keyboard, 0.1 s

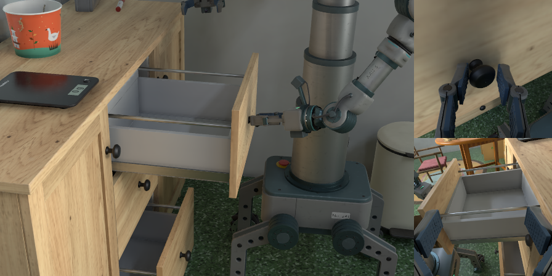R -13 458 1751, -12 13 -98, -98 12 14, 96. L 146 647 1385, -82 27 51, 57 20 80, 35. Base. Camera 1313, 1 45 89, 100 -1 0

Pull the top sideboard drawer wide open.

R> d4 f9 s2 i1 x40 L> z20
